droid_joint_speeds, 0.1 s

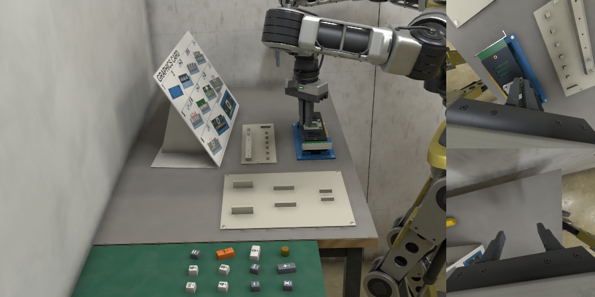R joints 93 32 -97 67 -85 86 -83, 560 -214 121, 0 0 -100, -88 -48 0, 67. L joints 107 31 -120 117 -86 65 158, 364 105 76, 0 1 -100, 97 -24 0, 8. Torso joints 434. Base. Camera -186 1391 722, 48 -75 -46, -86 -51 -7

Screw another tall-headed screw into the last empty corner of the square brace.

[0.00, 0.00, 0.00, 0.00, 0.00, 0.00, 0.00, 0.39, -0.04, 0.02, -0.03, -0.01, -0.06, -0.03, -0.01, 1.00, 0.000, 0.000, 0.000, 0.00]
